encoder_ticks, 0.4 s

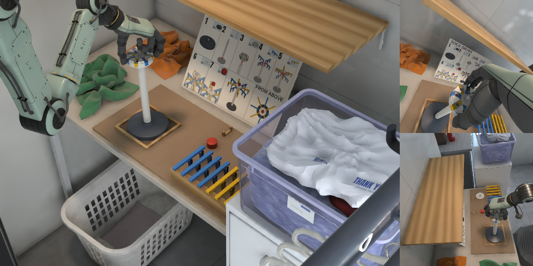R joints -43 4 120 -25 -95 35, 478 270 308, 1 0 -100, 100 -2 1, 81, tips 19 2 149, 31 101 150, 8 102 150, -13 51 68. Torso joints 841. Camera 22 -1264 1437, 28 68 -68, 91 -41 -3
1563,2098,3418,1766,967,2444,81,19,2,149,31,101,150,8,102,150,-13,51,68,841

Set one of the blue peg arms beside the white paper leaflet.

1563,2098,3417,1766,967,2444,102,19,-7,148,31,115,150,8,115,150,-13,49,74,841
